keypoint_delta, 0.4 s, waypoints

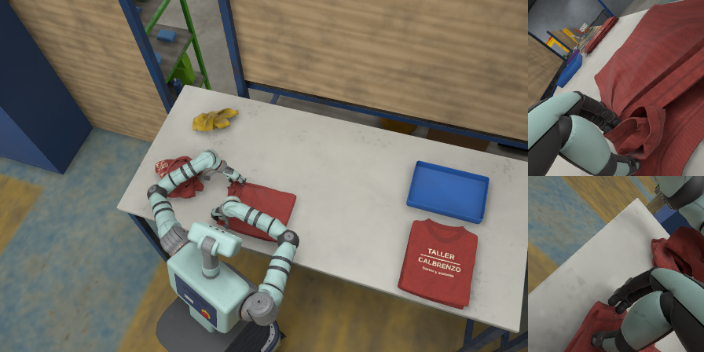R -388 2003 951, 7 100 -3, -90 8 43, 34, tips 13 16 105, 17 63 106, 3 63 105. L -317 2001 1144, 14 99 -4, -94 15 29, 35, tips 12 -16 104, 18 -63 105, 3 -63 105. Base. Camera 2877, -8 86 51, 100 9 0

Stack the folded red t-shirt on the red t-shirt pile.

R494461500492505498482498517t500496500i500504500m500504500 L501461500461496509481509508t500505500i500495500m500496500
